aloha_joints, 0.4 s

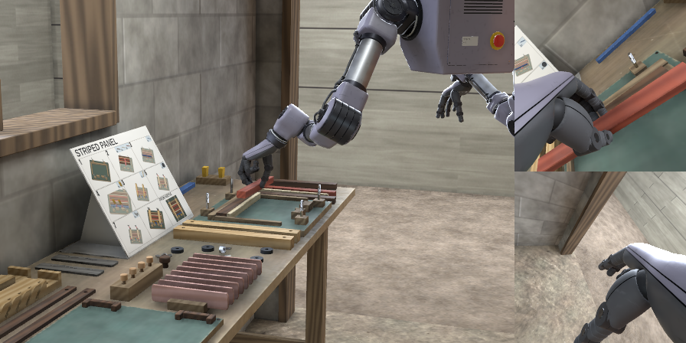R joints 6 20 122 17 -90 11, 479 -339 237, 0 0 -100, 100 0 0, 96, tips 15 -12 123, 26 105 124, 5 106 125, -16 106 122, -40 102 103. L joints -33 34 118 -9 -70 74, 298 475 100, -2 4 -100, -64 -77 -2, 20, tips 15 -30 124, 22 -64 125, 5 -65 125, -12 -42 56, -28 -40 51. Torso joints 582. Base. Camera -1778 1346 597, 90 -38 -20, -39 -92 1
[-0.572, 0.601, 2.060, -0.154, -1.223, 1.299, 0.21, 0.015, -0.030, 0.124, 0.022, -0.064, 0.125, 0.005, -0.065, 0.125, -0.012, -0.042, 0.056, -0.028, -0.040, 0.051, 0.105, 0.349, 2.132, 0.298, -1.565, 0.183, 1.00, 0.015, -0.012, 0.123, 0.026, 0.105, 0.124, 0.005, 0.106, 0.125, -0.016, 0.106, 0.122, -0.040, 0.102, 0.103, 0.582, 0.000, 0.000, 0.000]

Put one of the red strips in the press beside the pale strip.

[-0.550, 0.506, 1.964, -0.210, -1.142, 1.248, 0.05, 0.019, -0.064, 0.109, 0.020, -0.046, 0.118, 0.005, -0.048, 0.117, -0.012, -0.042, 0.056, -0.027, -0.040, 0.051, 0.105, 0.347, 2.133, 0.296, -1.564, 0.182, 1.00, 0.015, -0.012, 0.123, 0.026, 0.105, 0.124, 0.005, 0.106, 0.125, -0.016, 0.106, 0.122, -0.040, 0.102, 0.103, 0.582, 0.000, 0.000, 0.000]
